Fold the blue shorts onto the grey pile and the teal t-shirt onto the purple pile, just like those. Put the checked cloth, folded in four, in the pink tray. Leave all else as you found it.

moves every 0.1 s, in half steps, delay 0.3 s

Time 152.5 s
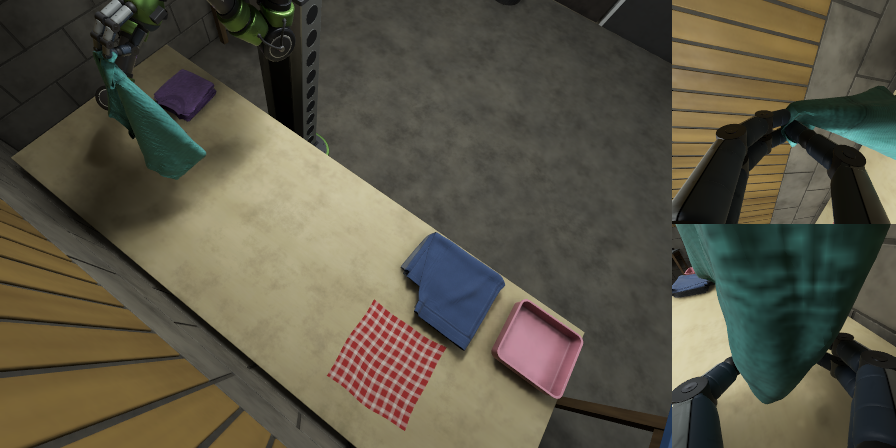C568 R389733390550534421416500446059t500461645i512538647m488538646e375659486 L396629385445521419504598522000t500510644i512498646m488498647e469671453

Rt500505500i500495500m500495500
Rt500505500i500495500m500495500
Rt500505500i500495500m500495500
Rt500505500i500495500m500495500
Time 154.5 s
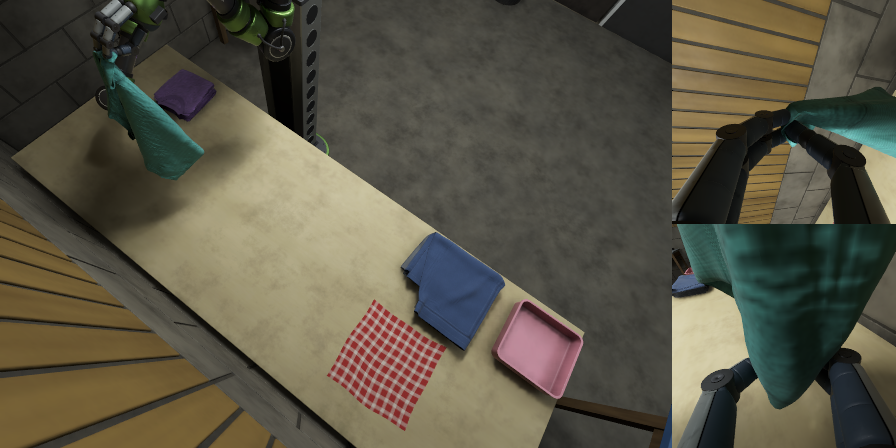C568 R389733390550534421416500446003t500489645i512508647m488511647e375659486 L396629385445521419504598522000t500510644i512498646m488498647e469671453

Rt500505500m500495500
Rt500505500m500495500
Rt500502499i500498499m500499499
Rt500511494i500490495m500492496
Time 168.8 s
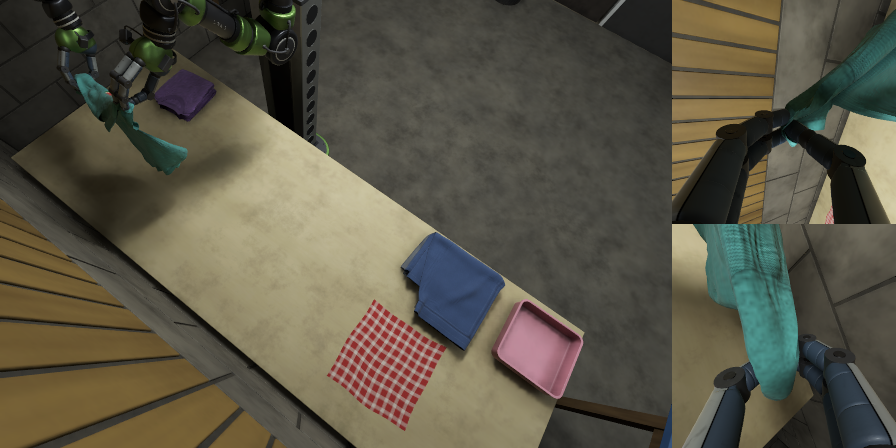C568 R331696422486565425436437457000t500498645i512505647m488505647e385671517 L398649370445540427521592534000t500510644i512498646m488498647e470670449

R479414503503510535500 L504524482503502493500
R486414498501508536500 L504522482505502494500
R492412494498508537500 L503522484505502494500
R494414493498506537500 L505522485505502494500
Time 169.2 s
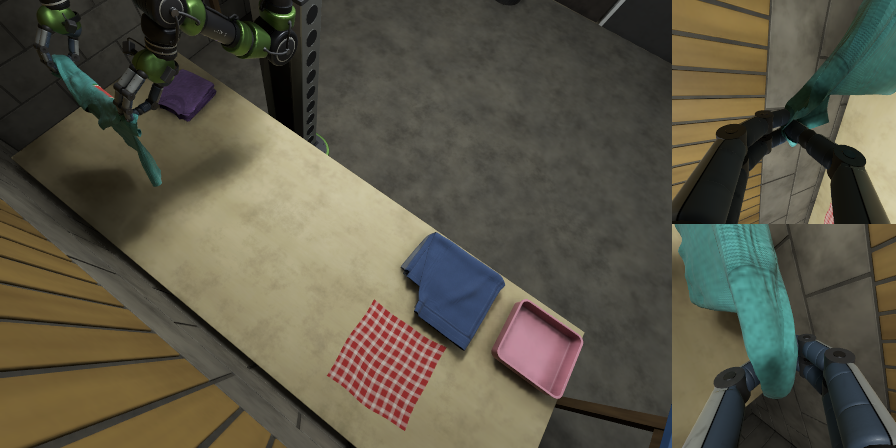C568 R325679423467562429450425458000t500498645i512505647m488505647e384670515 L398655367446544429525590536000t500510644i512498646m488498647e470670448

R496426494498506532500 L504520486
R497444496499504526500 L504514491502502496500
R501466498 L503508495
R500484500498502508500
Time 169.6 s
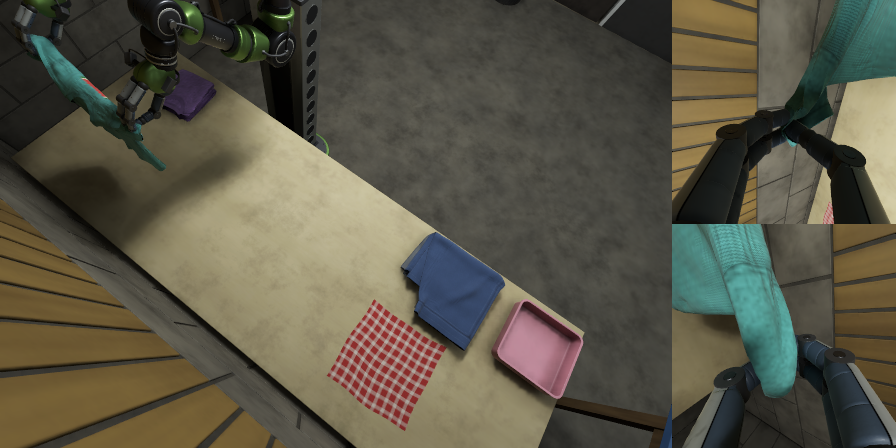C568 R323664422452553430465415460000t500498645i512505647m488505647e384670512 L399659363446548431529588539000t500510644i512498646m488498647e469670446

hold
hold
hold
hold
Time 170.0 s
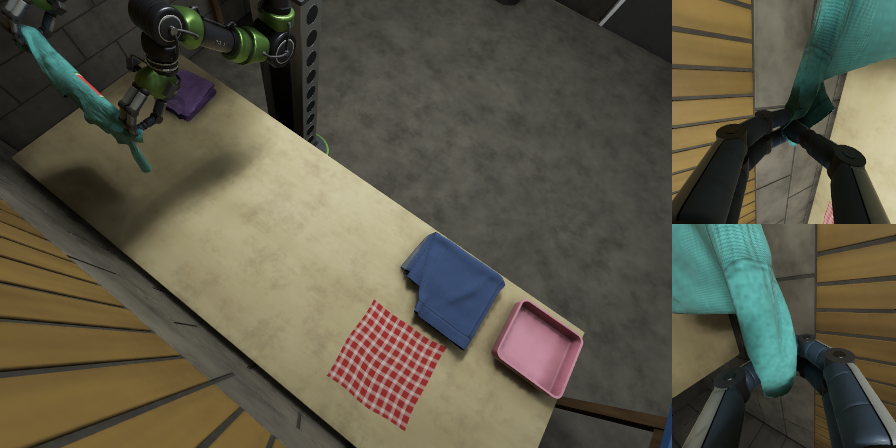C568 R323660421447549431471413461000t500498645i512505647m488505647e384670511 L399660362446549431530587539000t500510644i512498646m488498647e469670446

hold
L501498503
R503500504 L500498504
hold
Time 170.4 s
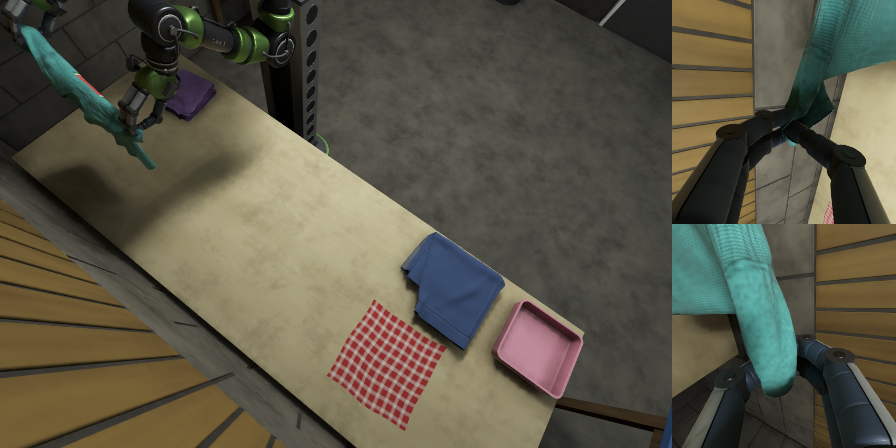C568 R323660421447549431471413461000t500498645i512505647m488505647e384670511 L399660362446549431530587539000t500510644i512498646m488498647e469670446

hold
hold
hold
hold
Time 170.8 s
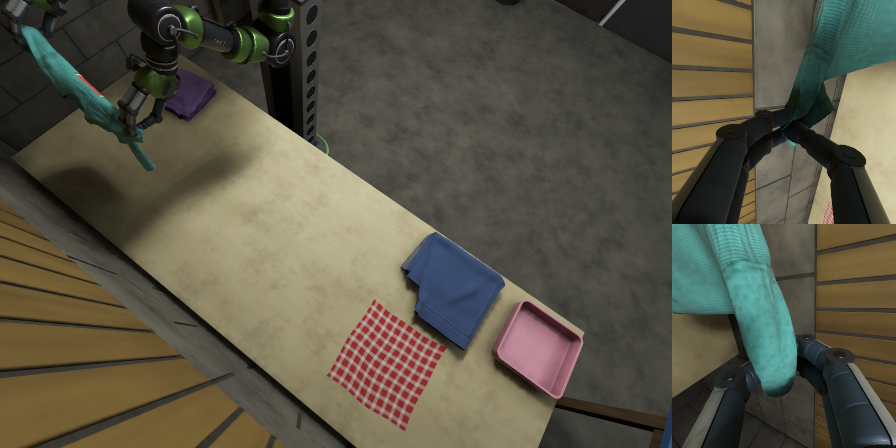C568 R323660421447549431471413461000t500498645i512505647m488505647e384670511 L399660363447549431530587539000t500510644i512498646m488498647e469670446

hold
hold
hold
hold
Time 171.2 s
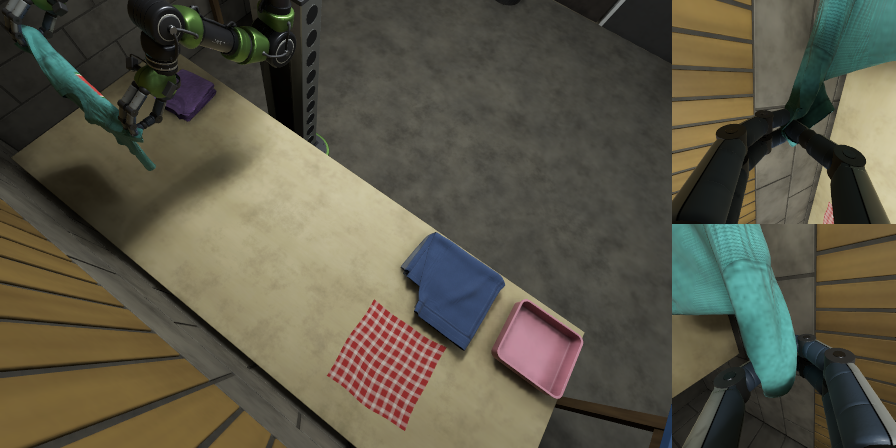C568 R323660421447549431471413461000t500498645i512505647m488505647e384670511 L399660363447549431530587539000t500510644i512498646m488498647e469670446

hold
B499503500
B496513500
B492527500
B489540500
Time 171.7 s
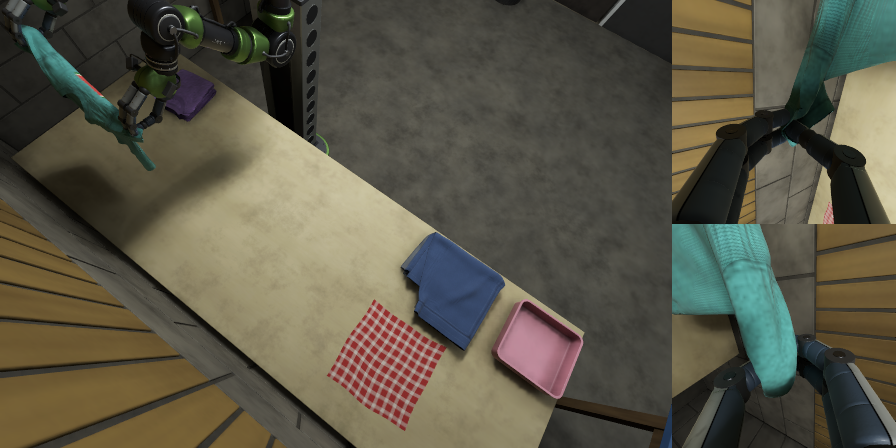C568 R323660421447549430471413461000t500498645i512505647m488505647e385670511 L399660363447549431530587539000t500510644i512498646m488498647e470670446

B486550500
B484556500
B483558501
B484556501
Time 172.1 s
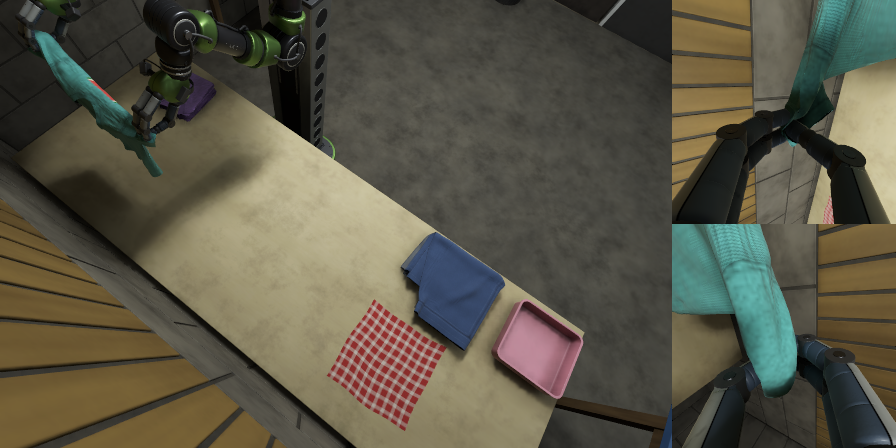C568 R337660416447549430470413461000t500498645i512505647m488505647e400670505 L413660357447549431530587539000t500510644i512498646m488498647e485670440

B486550500
B489541500
B492530500
B495516500
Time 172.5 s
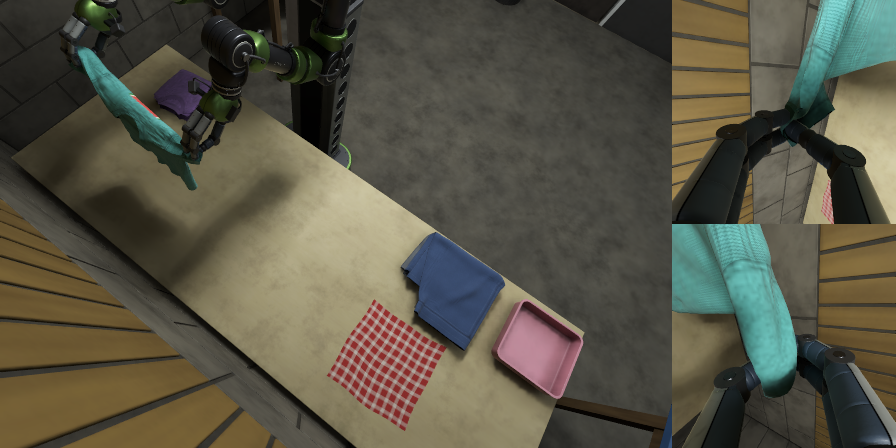C568 R363660406447549431471413461000t500498645i512505647m488505647e423670496 L439660348446549431530587539000t500510644i512498646m488498647e507670431

hold
hold
hold
hold
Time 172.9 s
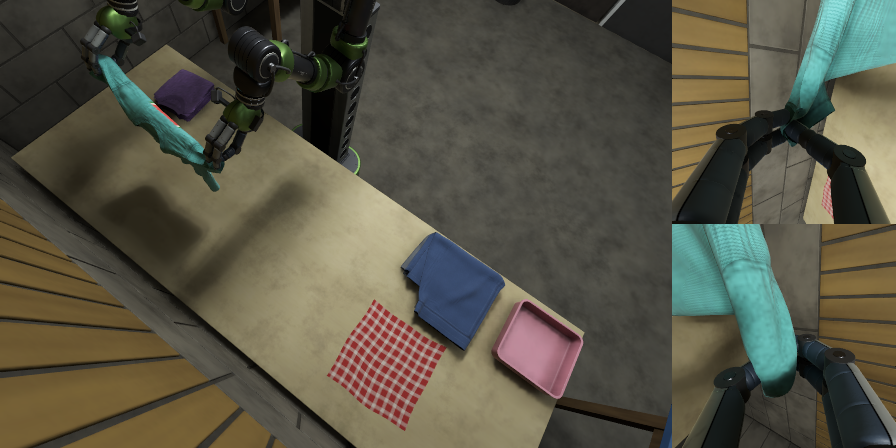C568 R370660403447549431471413461000t500498645i512505647m488505647e431670493 L446660344446549431530587539000t500510644i512498646m488498647e515670428

hold
hold
hold
hold
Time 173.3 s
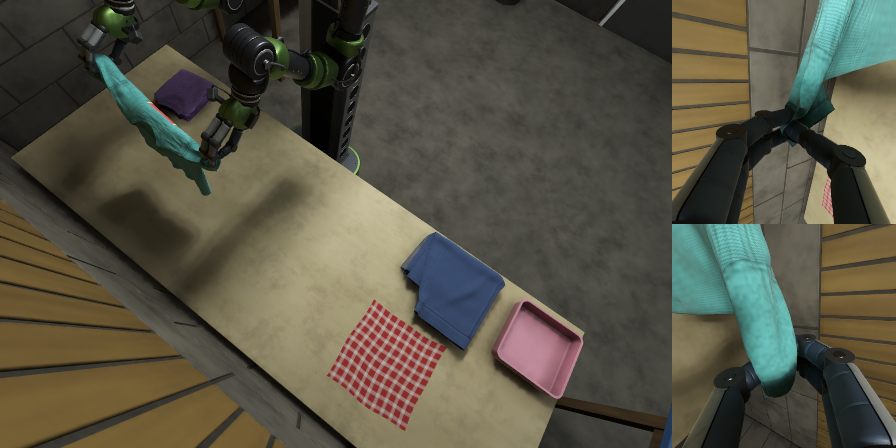C568 R368660404447549430470413461000t500498645i512505647m488505647e430670494 L444660346447549431530587539000t500510644i512498646m488498647e515670428

hold
hold
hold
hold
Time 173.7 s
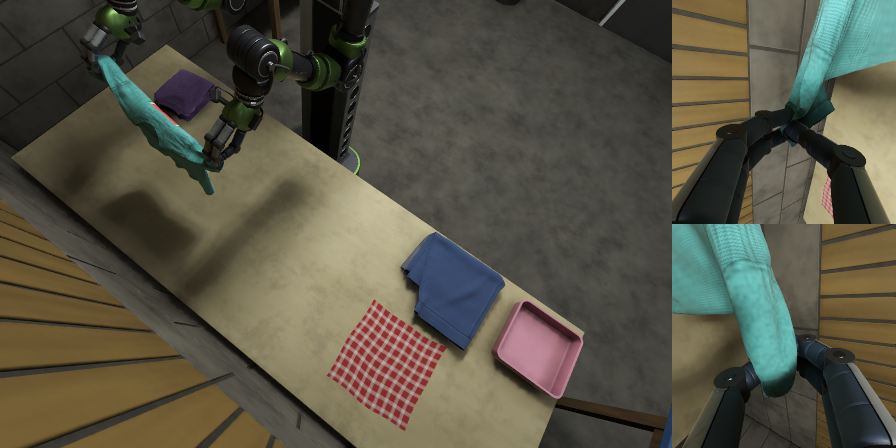C568 R369660404447549430471413461000t500498645i512505647m488505647e431670493 L445660345447549431530587539000t500510644i512498646m488498647e515670428

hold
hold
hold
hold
